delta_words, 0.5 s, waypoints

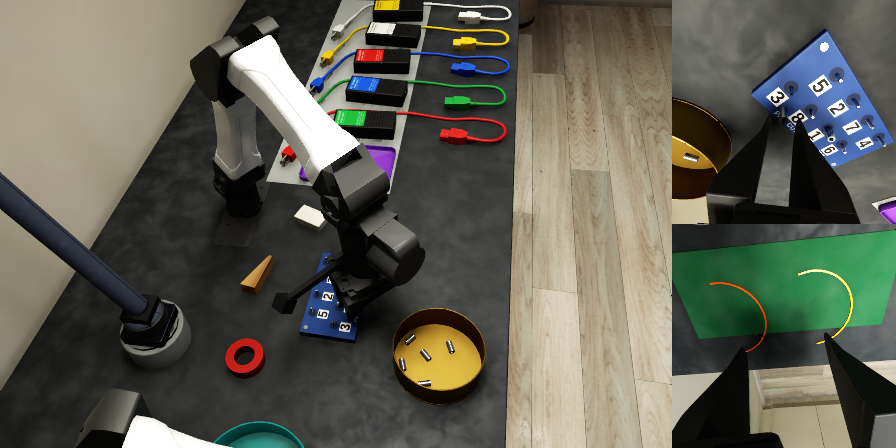R -11 668 96, 1 100 1, 10 -1 99, 75. L -48 741 469, 7 100 3, -43 0 90, 24. Camera 788, -7 75 65, 100 9 0

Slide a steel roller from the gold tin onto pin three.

R right 0 L down 15 away 1 tipaway 0
